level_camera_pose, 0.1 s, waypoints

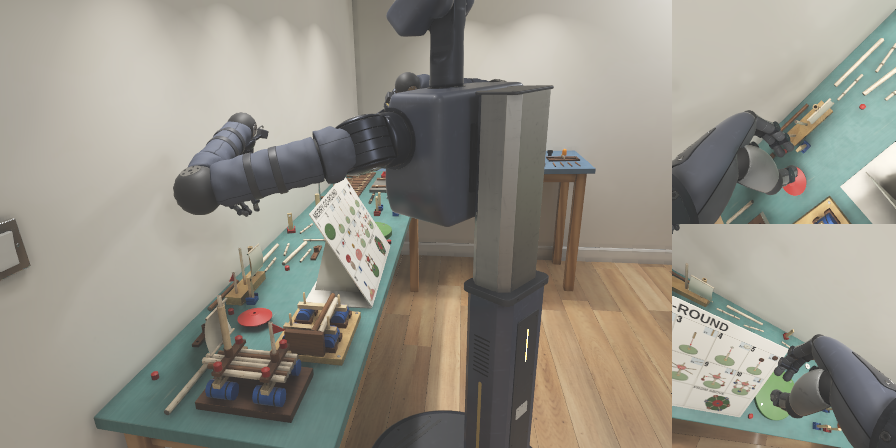R 105 267 1415, 0 100 0, -90 0 44, 18, tips 14 30 125, 24 63 125, 7 63 125, -10 40 66, -21 39 60. L -256 351 1165, 37 92 -16, 84 -40 -36, 18, tips 15 -30 124, 24 -63 125, 7 -63 125, -10 -40 66, -21 -39 60. Base. Camera 620, -2 33 94, 100 7 0
R526567604500600500410500544018t500500500i500500500m500500500r500500500l500500500 L436588541537592484584460464018t500500500i500500500m500500500r500500500l500500500 B500500500

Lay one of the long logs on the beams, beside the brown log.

R526567603500600500410500544018t500501500 L436588541537592484584460464019r500500499 B499500335
